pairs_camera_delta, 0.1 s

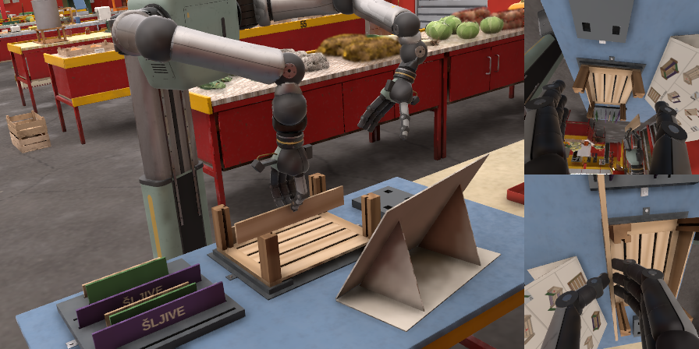R 68 66 1341, 4 91 42, -55 -33 77, 0, tips 0 -11 144, 23 7 146, 0 7 146, -23 7 146. L 352 -130 1657, -35 94 4, 55 24 -80, 126, tips 0 76 145, 23 -74 147, 0 -74 147, -23 -74 147. Base. Camera 722, -10 -94 -34

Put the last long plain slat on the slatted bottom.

R: position x=+33 y=-17 z=+35 rotation rx=+0.6 ry=-0.5 rz=-0.1 thumb thumb_x=+0 thumb_y=+25 thumb_z=-15 index index_x=+0 index_y=-12 index_z=-6 middle middle_x=+0 middle_y=-12 middle_z=-6 ring ring_x=+0 ring_y=-14 ring_z=-7 | L: position x=+0 y=+0 z=+0 thumb thumb_x=+0 thumb_y=+0 thumb_z=+0 middle middle_x=+0 middle_y=+0 middle_z=+0 ring ring_x=+0 ring_y=+0 ring_z=+0 | base forward=+0 left=+0 turn_left=+0.0
